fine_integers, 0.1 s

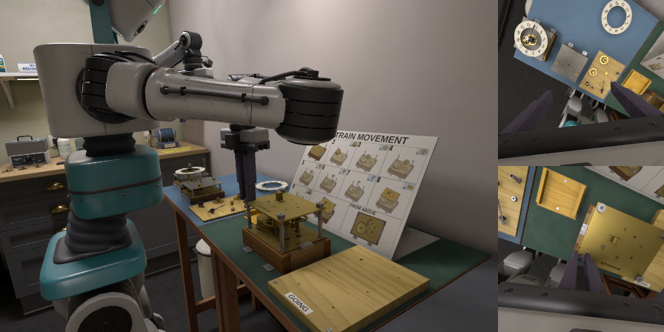R 321 -160 134, 0 0 -100, 22 -98 0, 14. L 353 239 317, 0 0 -100, 61 -79 0, 128. Base. Camera 1 -772 357, 46 86 -21, 87 -49 -7
32105,-16049,13365,-31210,-3424,-36,1378,35313,23947,31685,-29748,-10060,-48,12800,0,0,0

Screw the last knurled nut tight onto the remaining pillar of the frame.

32035,-16126,13372,-31137,3831,3,0,35286,23926,31694,-29746,-10060,-54,12800,-6,4,0
